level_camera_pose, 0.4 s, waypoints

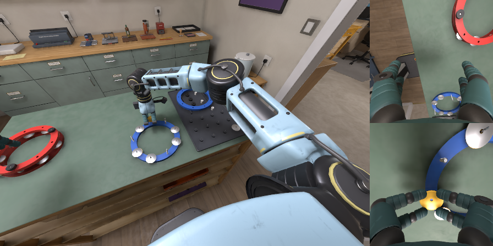R -167 462 417, 0 100 0, 24 0 -97, 14, tips 19 -15 108, 19 15 108, -19 15 108, -19 -14 108. L -476 298 113, 0 100 0, -24 0 97, 112, tips 19 66 131, 19 -66 131, -19 -66 131, -19 66 131. Base. Head -26 49. Camera 496, 0 76 65, 100 0 0
R458615354500600500524500403014t500500500i500500500m500500500r500500500 L381574278500600500476500597112t500500500i500500500m500500500r500500500 B500500500 E500500

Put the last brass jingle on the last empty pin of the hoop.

R458619354500600500524500403000t500502499i500496498m500497498r500503498
